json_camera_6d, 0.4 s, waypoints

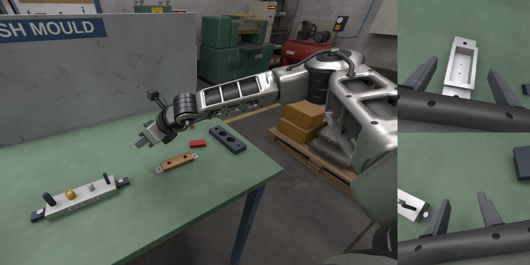R -167 20 541, -67 36 65, 43 -53 73, 46. L -563 201 343, -28 11 95, 93 -22 30, 84. Base. Camera 1315, 0 -81 -58
{"right": {"position": [-0.167, 0.020, 0.541], "rotation": [-0.606, -0.770, -0.199, 0.431, -0.529, 0.731], "gripper": 0.046}, "left": {"position": [-0.563, 0.201, 0.343], "rotation": [-0.240, -0.970, 0.036, 0.928, -0.219, 0.301], "gripper": 0.084}, "base": [0.000, 0.000, 0.000]}

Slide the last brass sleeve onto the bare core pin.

{"right": {"position": [-0.073, -0.045, 0.634], "rotation": [-0.552, -0.820, -0.149, 0.542, -0.489, 0.683], "gripper": 0.045}, "left": {"position": [-0.563, 0.201, 0.343], "rotation": [-0.240, -0.970, 0.037, 0.928, -0.219, 0.301], "gripper": 0.084}, "base": [0.000, 0.000, 0.000]}
